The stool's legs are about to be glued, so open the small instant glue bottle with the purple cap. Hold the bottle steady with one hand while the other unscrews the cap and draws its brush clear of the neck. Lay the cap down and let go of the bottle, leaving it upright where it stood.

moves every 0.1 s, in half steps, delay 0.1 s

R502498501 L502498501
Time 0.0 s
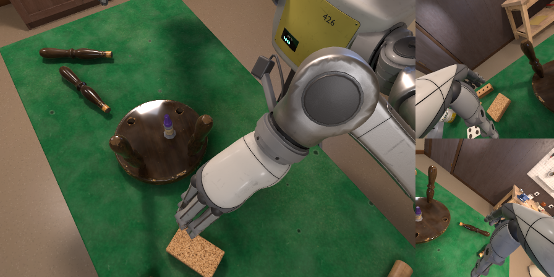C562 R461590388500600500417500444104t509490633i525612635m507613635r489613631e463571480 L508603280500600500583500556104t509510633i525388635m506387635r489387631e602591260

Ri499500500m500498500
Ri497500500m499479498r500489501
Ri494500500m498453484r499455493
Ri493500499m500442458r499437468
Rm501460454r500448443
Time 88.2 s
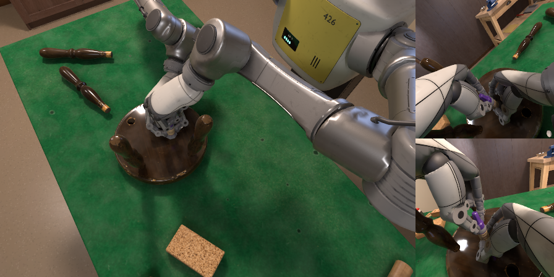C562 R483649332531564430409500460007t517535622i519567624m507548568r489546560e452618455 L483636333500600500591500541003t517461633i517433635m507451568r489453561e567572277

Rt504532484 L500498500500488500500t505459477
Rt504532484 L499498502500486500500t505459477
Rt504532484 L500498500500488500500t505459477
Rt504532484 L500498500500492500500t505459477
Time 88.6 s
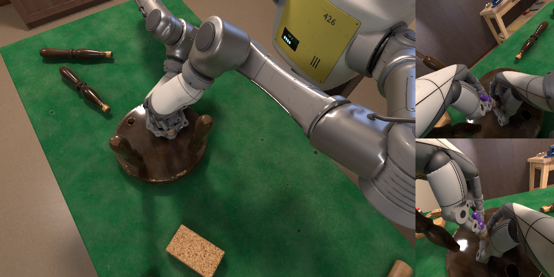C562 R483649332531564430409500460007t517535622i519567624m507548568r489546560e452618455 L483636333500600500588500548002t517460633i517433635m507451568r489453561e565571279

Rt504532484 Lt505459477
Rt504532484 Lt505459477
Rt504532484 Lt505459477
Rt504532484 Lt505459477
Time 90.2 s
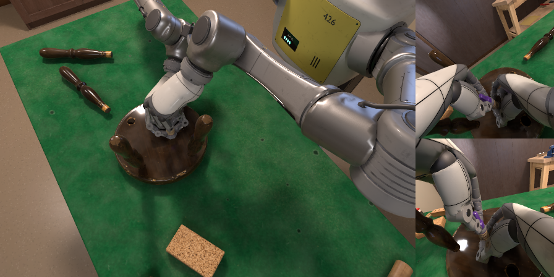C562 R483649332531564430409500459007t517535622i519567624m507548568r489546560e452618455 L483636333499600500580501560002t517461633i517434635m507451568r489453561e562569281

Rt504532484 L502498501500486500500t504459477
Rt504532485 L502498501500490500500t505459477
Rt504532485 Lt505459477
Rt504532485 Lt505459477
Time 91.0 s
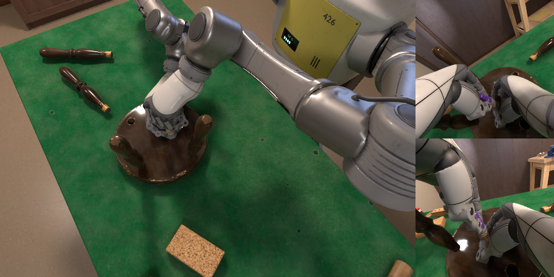C562 R483649332531564430409500459007t517535622i519567624m507548568r489546560e452618455 L483636333500600500574500567002t517461633i517434635m507451568r489453561e560569283

Rt504532485 L502496501500480500500t505459477
Rt504532485 L502498501500480500500t505459477
Rt504532485 L502498501500486500500t505459477
Rt504532485 Lt505459477
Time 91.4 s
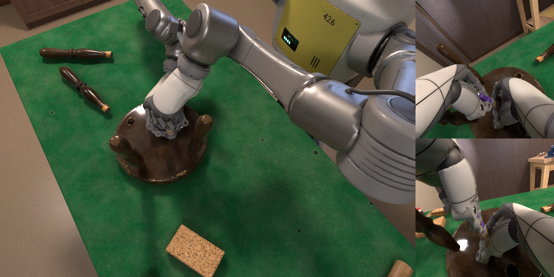C562 R483649332531564430409500459007t517535621i519567624m507548568r489546560e452618455 L483636333499600500565500576002t517461633i518434635m507451568r489453561e557568286

Rt504532485 Lt505459477
Rt504532485 Lt505459477
Rt504532485 Lt505459477
Rt504532485 L502496501501490498500t505459477
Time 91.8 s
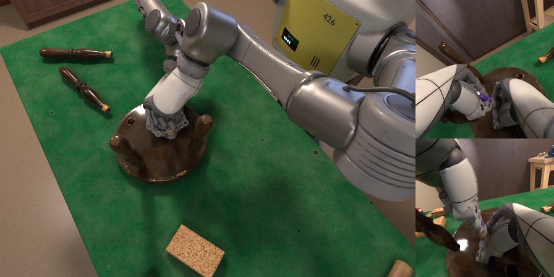C562 R483649332531564430409500459007t517535621i519567624m507548568r489546560e452618455 L483636333499600500565500576002t517461633i518434635m507451568r489453561e557568286

Rt504532485 L502496501501482498500t505459477
Rt504532485 L500498500500480500500t505459477
Rt504532486 L502498501500480500500t505459477
Rt504532486 Lt505459477
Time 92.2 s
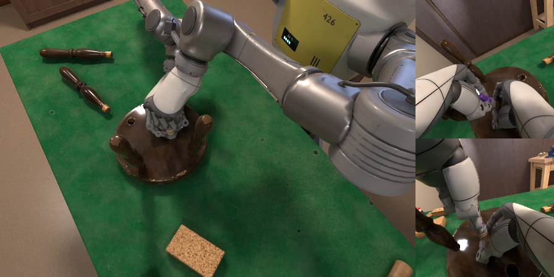C562 R483649332532564430409500459007t517535621i519567624m507548568r489546560e452618455 L483636333500600500557500582002t517461633i518434635m507451568r489453561e555567288

Rt504532486 Lt505459477
Rt504532486 Lt505459477
Rt504532486 Lt505459477
Rt504532486 L503496499500496500500t505459477
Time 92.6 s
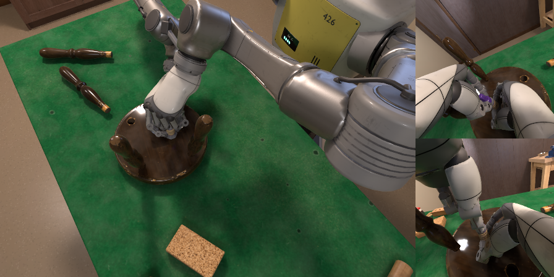C562 R483649332532564430409500459007t517535621i519567624m507548568r489546560e452618455 L483636333500600500554500584002t517461633i518434635m507451568r489453561e555567288

Rt504532486 L503496499500490500500t505459477
Rt504532486 L502498501500482500500t505459477e488490516
Rt504532486 L502496501501478498500t505459477
Rt504532486 L502496501501480498500t506459477
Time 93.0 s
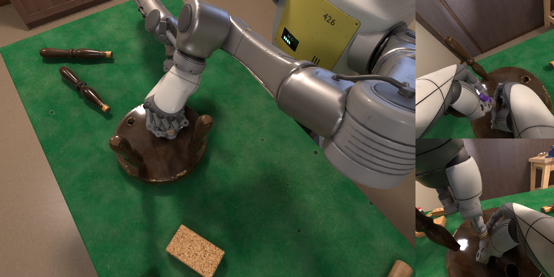C562 R483649332532564430409500459007t517535621i519567624m507548568r489546560e452618455 L483636333499600500548500588002t517461633i518434635m507451568r489453561e553566291

Rt504532486 L503498499500486500500t506459477
Rt504532486 Lt506459477
Rt504532486 Lt506459477
Rt504532486 Lt506459477
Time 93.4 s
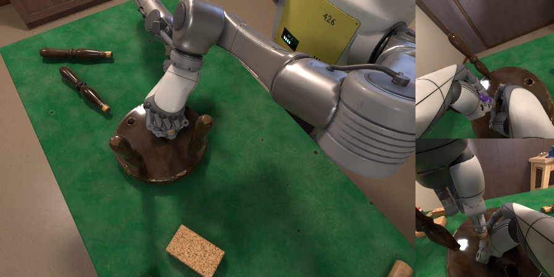C562 R483649332532564430409500458007t517535621i519567624m507548568r489546560e452618455 L483636333499600500542500591002t517461633i518434635m507451568r489453561e552566291

Rt504532486 Lt506459477
Rt504532486 L503498499501490498500t506458477
Rt504532486 L503498499501482498500t506458477
Rt504532486 L502498501500478500500t506458477
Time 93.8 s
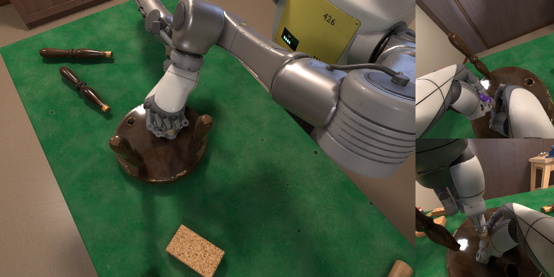C562 R483649332532564430409500458007t517535621i519567624m507548568r489546560e452618455 L483636333500600500539500592002t517461633i518434635m507451568r489453561e551565292

Rt504532486 L502498501500478500500t507458477
Rt504532486 Lt507458476
Rt504532486 Lt507458476
Rt504532486 Lt507458476
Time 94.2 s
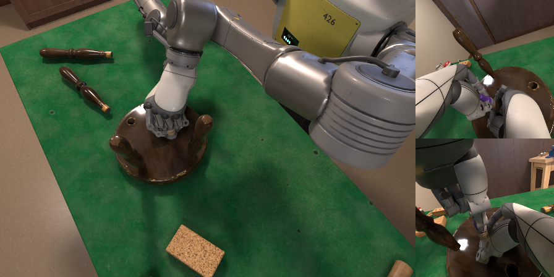C562 R483649332532564430409500458007t517535621i520568624m507548568r489546560e452618455 L483636333500600500529500596002t517461633i519434635m507451568r489453561e550565294

Rt504532486 Lt507458477
Rt504532486 L504498497498496499500t507460477
R500518500t504532486 L505498498498490499500t507460477e495492511
Rt504532486 L505498498501484498500t507460477e493484519
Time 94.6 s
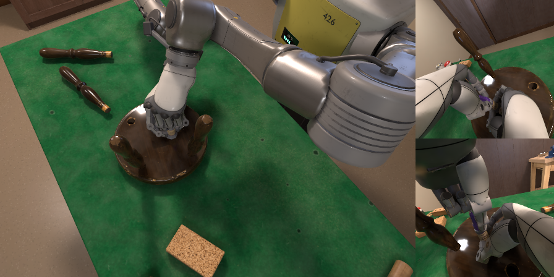C562 R483649332531564430409499459007t517535621i520567624m507548568r489546560e452618455 L482636333500600500527501596001t517460633i518435635m507451568r489453561e549564295

R498520499t504532486 L505498498501480498500t507460477e494480522
R499522497t504532485 L505498498500480500500t507460477e494480522
Rt504532486 L505498498500486500500t507460477
Rt504532486 Lt507460477
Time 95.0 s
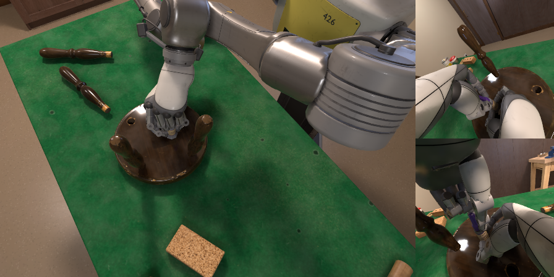C562 R483649332531564430409499459007t517534621i520567624m507548568r489546560e452618455 L483636333499600499515501599000t517459633i518435634m507451568r489453561e548561299

Rt504532486 Lt507461477
Rt504532486 Lt507461477
Rt504532486 Lt505469485i505534483
Rt504532486 Lt501489496i501513496
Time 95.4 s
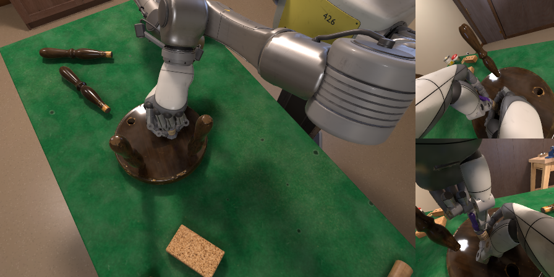C562 R483649332531564430409499459007t517534621i520567624m507548568r489546560e452618455 L483636333499600500514501599000t517459633i518435634m507451568r489453561e548561299

Rt504532486 Lt500501500i500499500
Rt504532486
Rt504532486
Rt504532486 Lt500499499i499500499
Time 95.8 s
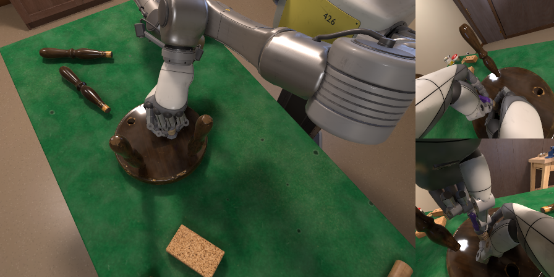C562 R483649332531564430409499459007t517535621i519567624m507548568r489546560e452618455 L483635333500600500514500599005t516462634i519432635m507451568r489453561e548561299

Rt504532486 Lt500501499i499498499
Rt504532486 Lt499506500i499495500m500501504r500501503
Rt503532486 Lt499509500i499494500m500502507r500501506
Rt503532486 Lt499507501i499495501m500502508r500501506
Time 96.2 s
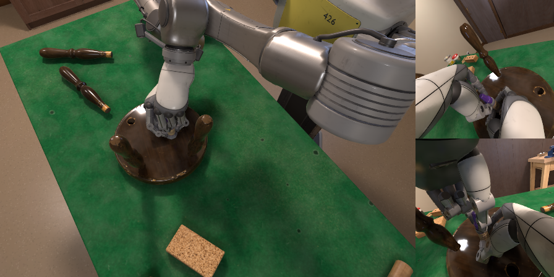C562 R483649332531564430409500459007t517535621i519568624m507548568r489546560e452618455 L483635333500600500514500599010t516466633i518428635m507452570r489454562e548561299

Rt503532486 Li499499501m500501507r500501505
Rt503532486 Lt500500501i499502501m499500505r500502504
Rt503532486 Lr500502504
Rt503532486 Li500503499m500500502
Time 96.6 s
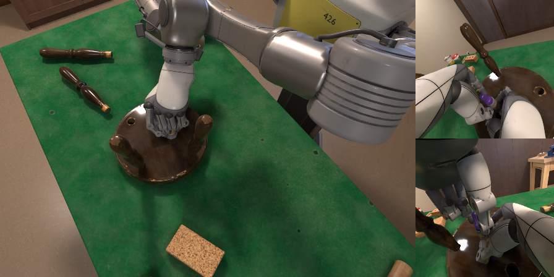C562 R483649332531564430409500459007t517535621i519568624m507548568r489546560e452618455 L483635333500600500514500599016t515471634i516426636m507453578r489456569e548561299

Rt503532486 L500500500500506500500i500502499
Rt503532486 L499500497500538500500i500501500
Rt503532486 L500500496500572500500
Rt503532486 L502502496503590499500e559516433
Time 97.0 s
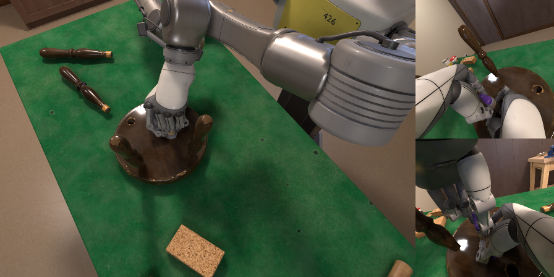C562 R483649332531564430409500459007t517535621i519568624m507548568r489546560e452618455 L483635333500600499531501595014t515471634i517427635m507454580r489457571e552562294

Rt503532486 L502502496502594501500
Rt503532486 L501500498502596501500
Rt503532486 L501500498502590501500
Rt503532486 L502500496502558501500e546520460
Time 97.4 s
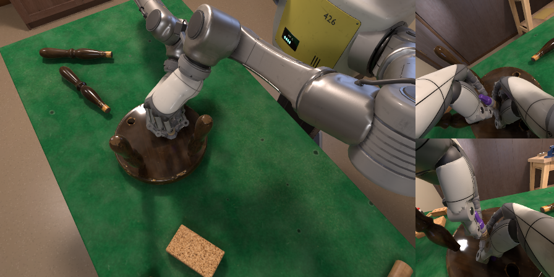C562 R483649332531564430409500459007t517535621i519568624m507548568r489546560e452618455 L483635333501600499583500556014t515471634i517428636m507454580r489457571e565567281

Rt503532486
Rt503532486
Rt503532486 L498500499
Rt503532486 Lt500498500i499502500
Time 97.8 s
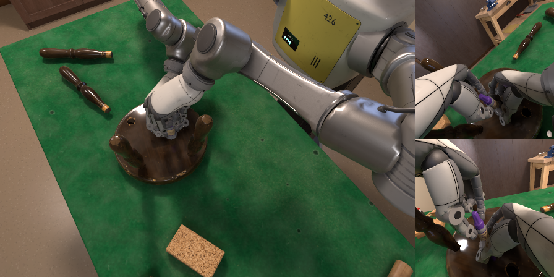C562 R483649332531564430409500459007t517535621i519568624m507548568r489546560e452618455 L483635333500600500591500541014t515471634i517428636m507454580r489457571e567568279

Rt503532486 L498500499t500496499i500505499
Rt503532486 L497502501t500499500i500502500
Rt503532486 Lt500497500i500504500
Rt503532486 L498500499t500497500i500504500
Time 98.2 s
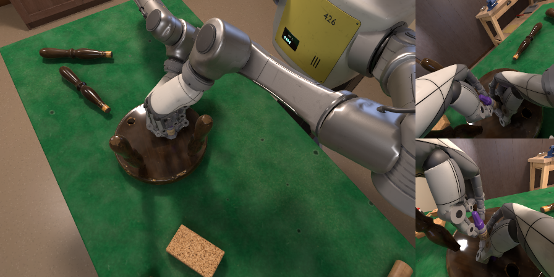C562 R483649332531564430409500459007t517535621i519568624m507548568r489546560e452618455 L483636333500600500591500541010t515469634i516430636m507454580r489457571e567568279

Rt503532486 Lt501496500i501506500
Rt503532486 Lt501496500i500501500
Rt503532486 Lt499500500i500502499
Rt503532486 Lt500495499i501508498m500500499r500500499
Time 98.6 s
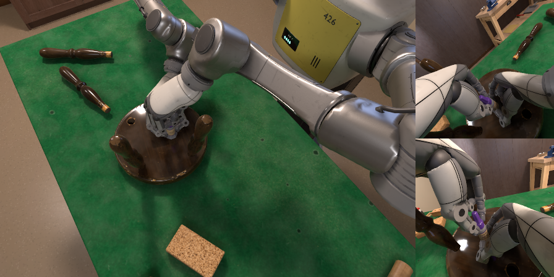C562 R483649332531564430409500459007t517535621i519568624m507548568r489546560e452618455 L482635333500600500591500541006t516465634i517433636m507453580r489457571e567568279

Rt503532486 Lt501490497i502513496m500500497r500500497
Rt503532486 Lt501486496i502516495m500500496
Rt503532486 Lt501487496r500500497
Rt503532486 Lt501486496m500500497r500500497
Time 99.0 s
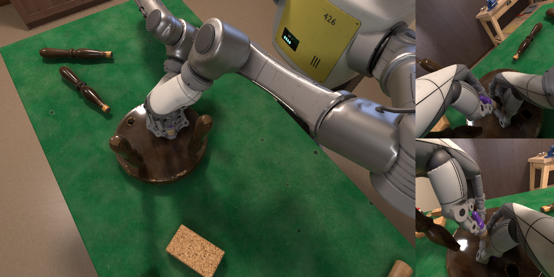C562 R483649332531564430409500459007t517535621i519568624m507548568r489546560e452618455 L482636333500600500591500541004t516465634i517435635m507453577r489457568e567568279

Rt503532486 Lt501486495m500500497r500500497
Rt503532486 Lt501486495m500500497r500500497
Rt503532486 Lt501486496i503515495m500500497r500499497
Rt503532486 Lt501487496m500500497r500499497
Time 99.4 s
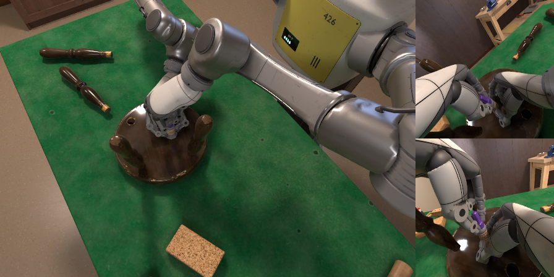C562 R483649332531564430409500459007t517535621i519568624m507548568r489546560e452618455 L482636333500600500591500541004t516464634i517435635m507453573r489457565e567568279

Rt503532486 Lt501487496m500500497r500499497
Rt503532486 Lt501487496m500500497r500499498
Rt503532486 Lt501483495i502518494m500499498r500499499
Rt503532486 Lt503474490i504527488r500498500
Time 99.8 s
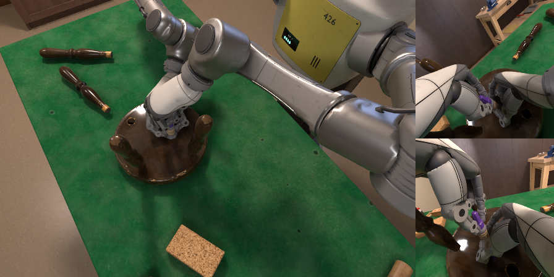C562 R483649332531564430409500459007t517535621i519568624m507548568r489546560e452618455 L482636333500600500591500541004t516464634i518435636m507453569r489455561e567568279

Rt503532486 Lt503471488i505530486m500499499r499499499
Rt503532486 Lt503470488i505531486
Rt503532486 Lt504470488
Rt503532486 Lt503470487
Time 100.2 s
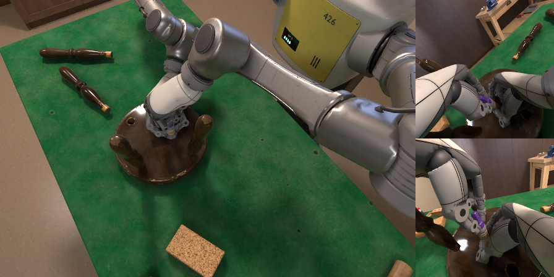C562 R483649332531564430409500459007t517535621i519568624m507548568r489546560e452618455 L482636333500600500591500541004t516463634i518436636m507452568r489454560e567568279

Rt503532486 Lt502478491i503524490m500500499r500499500
Rt503532486 Lt501486495i501516494m500499499r500499499
Rt503532486 Lt501487496i501515495
Rt503532486 Lt502483495i503518494
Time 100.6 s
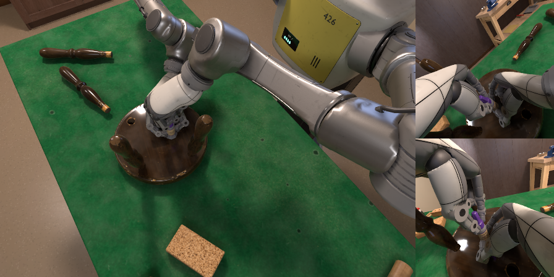C562 R483649332531564430409500459007t517535621i519568624m507548568r489546560e452618455 L482636333500600500591500541005t516464634i517435636m507451567r488453560e567568279

Rt503532486 Lt503480493i504521492r500500501
Rt503532486 Lt503473489i505528488m500501501
Rt503532486 Lt505461480i508539478
Rt503532486 Lt505465484i506535481
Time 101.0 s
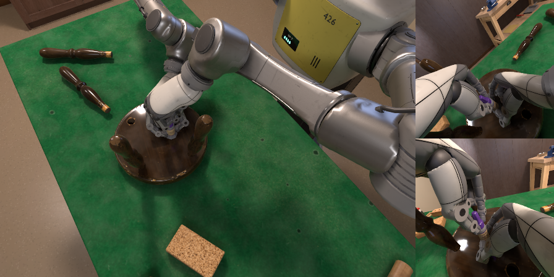C562 R483649332531564430409500459007t517535621i519568624m507548568r489546560e452618455 L482636333500600500591500541004t516463634i518436636m507451568r488453560e567568279

Rt503532486 Lt505464482i507537479
Rt503532486 Lt505460479i508540476
Rt503532486 Lt507456476i510543473
Rt503532486 Lt507457476
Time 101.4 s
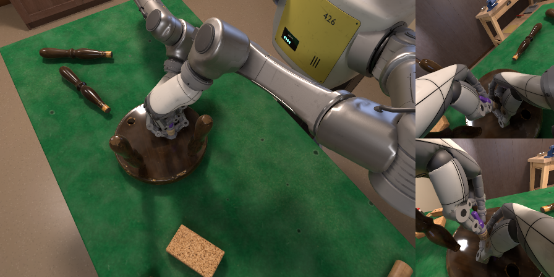C562 R483649332531564430409500459007t517535621i519568624m507548568r489546560e452618455 L482636333500600500591500541002t516462634i517436635m507452568r488453560e567568279

Rt503532486 Lt506457476
Rt503532486 Lt506458476
Rt503532486 Lt506458476i510544472
Rt503532486 Lt506458476
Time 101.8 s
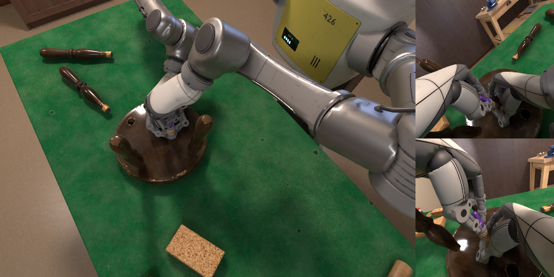C562 R483649332531564430409500459007t517535621i519568624m507548568r489546560e452618455 L482636333500600500591500541002t517461633i517436635m507452568r488453560e567568279

Rt503532486 Lt506458476
Rt503532486 Lt506459476
Rt503532486 L503498495t506459476
Rt503532486 Lt506459476
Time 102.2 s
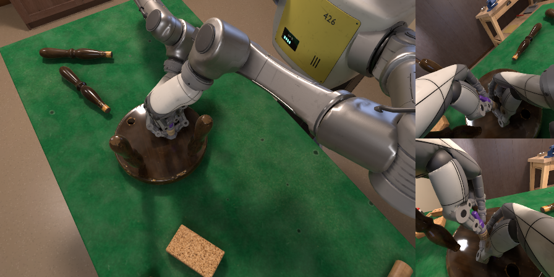C562 R483649332531564430409500459007t517535621i519568624m507548568r489546560e452618455 L482636333500600500591500541001t517461633i517435635m507452568r488453560e567568279

Rt503532486 Lt506459477i510545472
Rt503532486 Lt505460478i510546472
Rt503532486 Lt505460477
Rt503532486 L501498494t505460477
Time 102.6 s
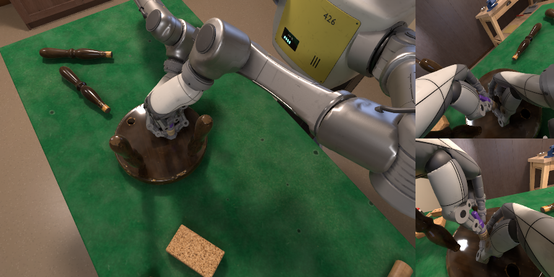C562 R483649332531564430409500459007t517535621i519568624m507548568r489546560e452618455 L482636333500600500591500541001t517461633i517435635m507452568r488453560e567568279

Rt503532486 Lt505460478
Rt503532486 Lt505460478
Rt503532486 Lt505460478
Rt503532486 Lt505460477
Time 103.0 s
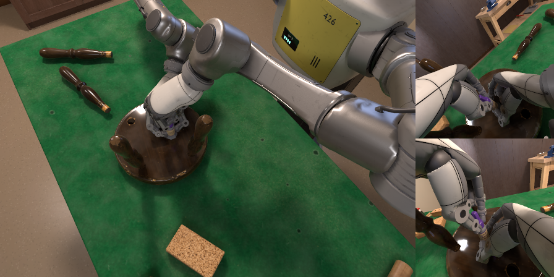C562 R483649332531564430409500459007t517535621i519568624m507548568r489546560e452618455 L482636333500600500591500541001t517461633i517435635m507452568r488453560e567568279

Rt503532486 Lt505460477
Rt503532486 Lt505460478
Rt503532486 L501498494t503469485i507537481
Rt503532486 Lt501489496i502513496
Rt503532486 Lt500500499i500499500
Rt503532486 Lt500500499
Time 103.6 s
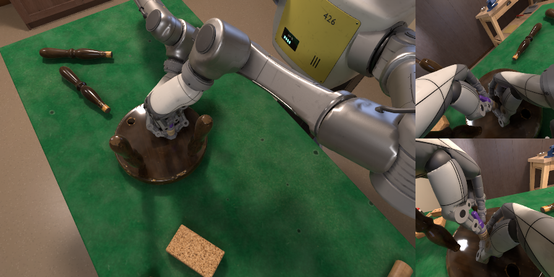C562 R483649332531564430409500459007t517535621i519568624m507548568r489546560e452618455 L482636333500600500591500541002t517462633i517435635m507452568r488453560e567568279

Rt503532486 Lt500499500i500499500
Rt503532486 Lt500499500
Rt503532486 Lt500501500i500498500
Rt503532486 Lt499502499i499496499
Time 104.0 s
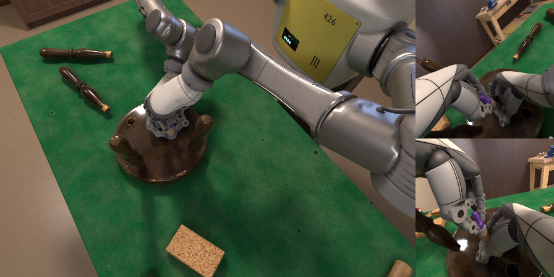C562 R483649332531564430409500459007t517535621i519568624m507548568r489546560e452618455 L483636333500600500591500541006t516464634i517432636m507452568r488453560e567568279

Rt503532486 Lt500502499
Rt504532486 L501500498i500499500
Rt504532486 Lt500502501m500501504r500502504
Rt504532486 L502500501t500502501i500502500m500502507r501503507
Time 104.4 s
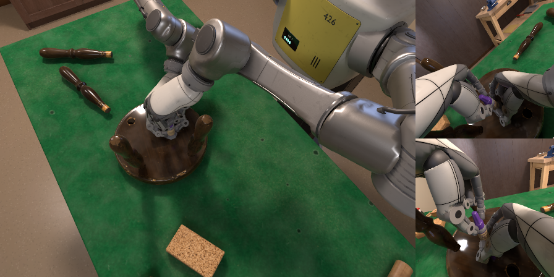C562 R483649332531564430409500459007t517535621i519568624m507548568r489546560e452618455 L483635332500600500591500541010t516466633i517428635m507452568r488453561e567568279

Rt504532486 L501500503m499502508r501503507
Rt504532486 Lt500501501m499500505r500501506
Rt504532486 Lm499499504r500500504
Rt504532486 L500500500m500500502
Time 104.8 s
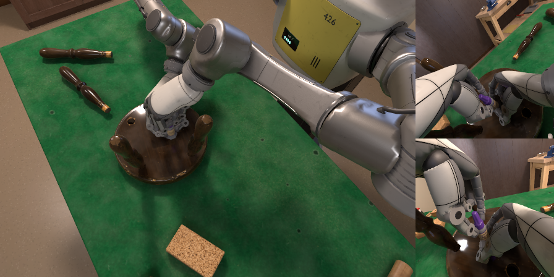C562 R483649332531564430409500459007t517535621i519568624m507548568r489546560e452618455 L483636333500600500591500541011t515469634i517430635m507454576r489456569e567568279

Rt504532486 Lm500500502
Rt504532486 Lm500499502
Rt504532486
Rt504532486
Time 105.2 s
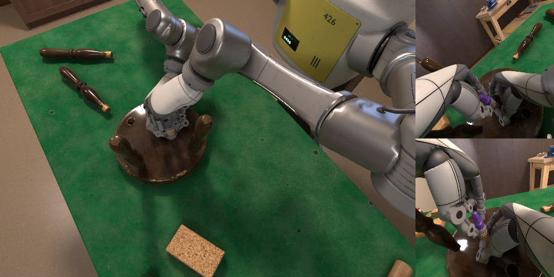C562 R483649332531564430409500459007t517535621i519568624m507548568r489546560e452618455 L483636333500600500591500541011t515469634i517430635m507453579r489456571e567568279

Rt504532486
Rt504532486 L500500500t501496500i500502500
Rt504532486 Lt501495500i500504500
Rt504532486 Lt501495500
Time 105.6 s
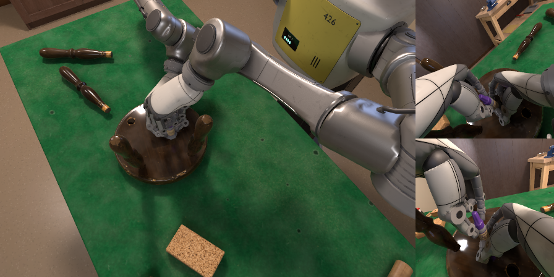C562 R483649332531564430409500459007t517535621i519568624m507548568r489546560e452618455 L483636333500600500591500541009t516467634i517430635m507453580r489456571e567568279

Rt504532486 Lt501496500i500499500
Rt504532486 Lt501496500
Rt504532486 Lt500497499i500505499
Rt504532486 Lt500493497i501511497m500500498r500500498
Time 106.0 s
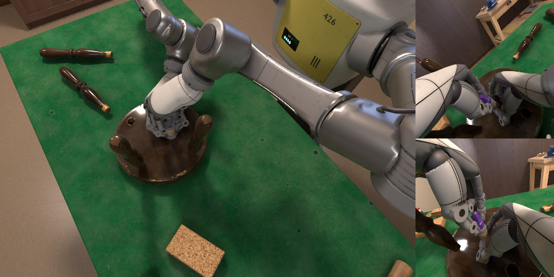C562 R483649332531564430409500459007t517535621i519568624m507548568r489546560e452618455 L483636333500600500591500541006t516463635i517430636m507453580r489456571e567568279

Rt504532486 Lt501488496i502515496m500500496r500500497
Rt503532486 Lt501487496i502515496r500500497
Rt503532486 Lt501487496m500500497r500500497
Rt503532486 Lt501487496i502513496m500500497r500500497
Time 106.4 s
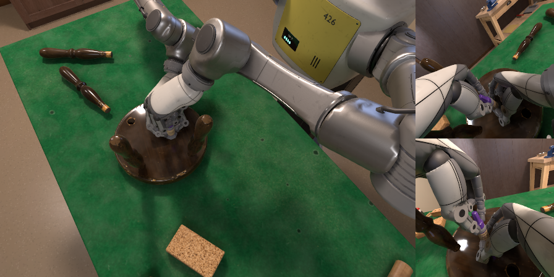C562 R483649332531564430409500459007t517535621i519568624m507548568r489546560e452618455 L483636333500600500591500541004t516462634i517433635m507452576r489456568e567568279

Rt503532486 Lt501487496m500500497r500500497
Rt503532486 Lt501489496i502511496m500500497r500499497
Rt503532486 Lt500493498i501507498m500500497r500499497
Rt503532486 Lt500495499i500505499m500500497
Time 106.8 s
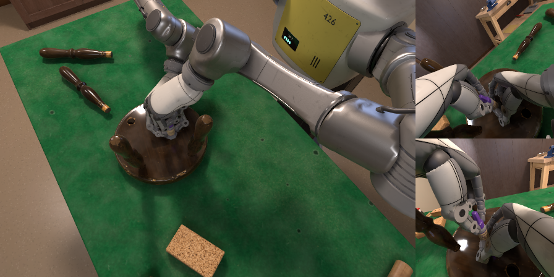C562 R483649332531564430409500459007t517535621i519568624m507548568r489546560e452618455 L483636333500600500591500541004t516462634i517433635m507452573r489455564e567568279

Rt503532486 Lt500495499m500500497r500499498
Rt503532486 Lt500495498m500500499r500499500
Rt503532486 Lt501491497i502510497
Rt503532486 Lt501487496i502514496r500499500
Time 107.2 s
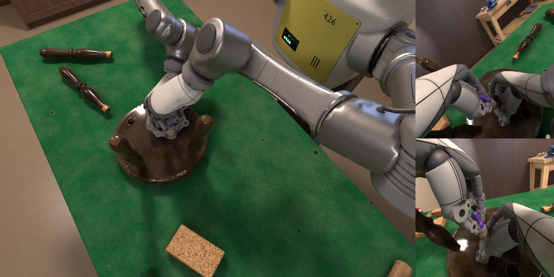C562 R483649332531564430409500459007t517535621i519568624m507548568r489546560e452618455 L483636333500600500591500541005t516463634i516432636m507452570r489454562e567568279

Rt503532486 Lt501487496m500499499r500500499
Rt503532486 Lt501487496i502514496m500499498r500500498
Rt503532486 Lt501486495i502515495
Rt503532486 Lt501487496i502514496r500499499
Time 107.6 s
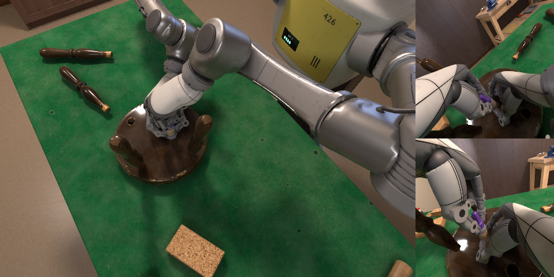C562 R483649332531564430409500459007t517535621i519568624m507548568r489546560e452618455 L483636333500600500591500541004t517462634i517433636m507451568r489454561e567568279

Rt503532486 Lt501487496
Rt503532486 Lt501486495i502515495
Rt503532486 Lt501487496i502514495
Rt503532486 Lt501487496
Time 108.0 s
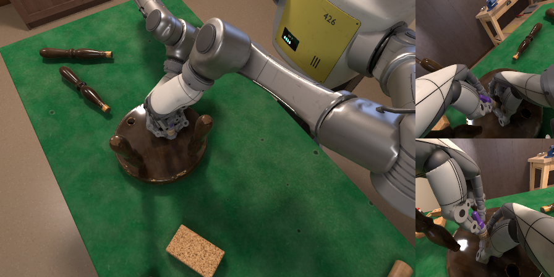C562 R483649332531564430409500459007t517535621i519568624m507548568r489546560e452618455 L483636333500600500591500541004t517462634i517433636m507451568r489453560e567568279

Rt503532486 Lt501484494i502517494
Rt503532486 Lt502475490i504526490
Rt503532486 Lt504464482i507536482
Rt503532486 Lt505461479i508540478
